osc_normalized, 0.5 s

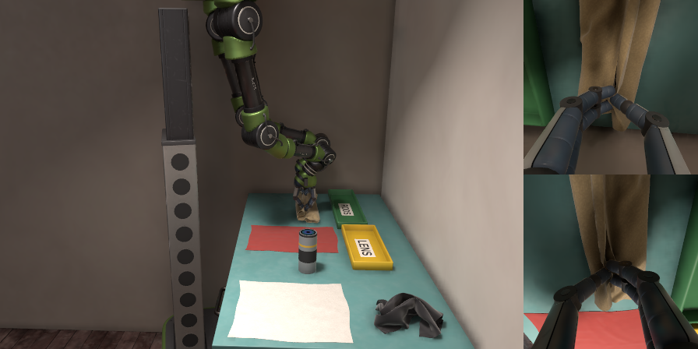R 378 -20 841, 0 0 -100, 97 -25 0, 0, tips 0 -8 145, 12 2 147, -12 4 147. L 433 159 843, 2 -1 -100, -97 25 -2, 0, tips 0 8 144, 12 -3 146, -12 -3 146. Base. Camera -136 -1674 1491, 19 94 -28, 98 -20 -1

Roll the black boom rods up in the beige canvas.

[-0.150, 0.036, 0.006, 0.006, -0.039, 0.000, 1.00, 0.000, 0.000, 0.000, 0.000, 0.000, 0.000, 0.000, 0.000, 0.000, -0.160, 0.045, 0.020, -0.014, -0.058, 0.001, 1.00, 0.000, 0.000, 0.000, 0.000, 0.000, 0.000, 0.000, 0.000, 0.000, 0.000, 0.000, 0.000]
